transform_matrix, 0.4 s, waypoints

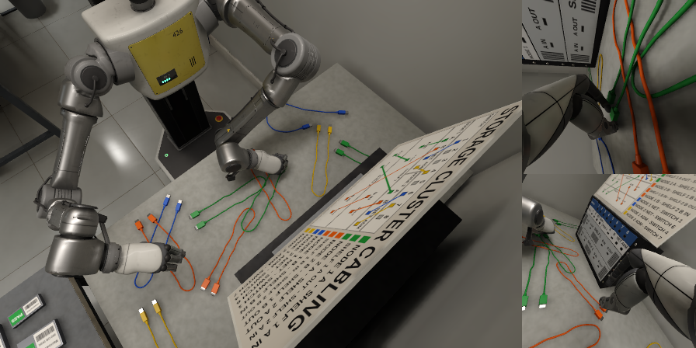R 619 -353 193, 13 22 -97, 67 70 25, 14, tips 15 29 134, 16 72 136, 7 47 80, -11 43 72. L 535 105 15, -27 65 -71, -92 -39 -1, 11, tips 15 -31 134, 16 -70 135, 7 -47 80, -11 -44 71. Base. Camera 830 -220 941, -29 24 -93, 65 76 -1
right matrix: -0.734 0.667 0.132 0.619 0.678 0.702 0.219 -0.353 0.054 0.250 -0.967 0.193; gripper: 0.014; thumb: 0.015 0.029 0.134; index: 0.016 0.072 0.136; middle: 0.007 0.047 0.080; ring: -0.011 0.043 0.072
left matrix: 0.281 -0.922 -0.268 0.535 -0.651 -0.388 0.653 0.105 -0.706 -0.009 -0.709 0.015; gripper: 0.011; thumb: 0.015 -0.031 0.134; index: 0.016 -0.070 0.135; middle: 0.007 -0.047 0.080; ring: -0.011 -0.044 0.071
base: 0.000 0.000 0.000

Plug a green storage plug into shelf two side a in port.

right matrix: -0.734 0.667 0.131 0.620 0.677 0.702 0.218 -0.353 0.054 0.249 -0.967 0.192; index: 0.016 0.072 0.135
left matrix: 0.274 -0.923 -0.269 0.539 -0.655 -0.384 0.651 0.094 -0.704 -0.002 -0.710 0.012; gripper: 0.012; index: 0.016 -0.071 0.136; ring: -0.011 -0.043 0.071
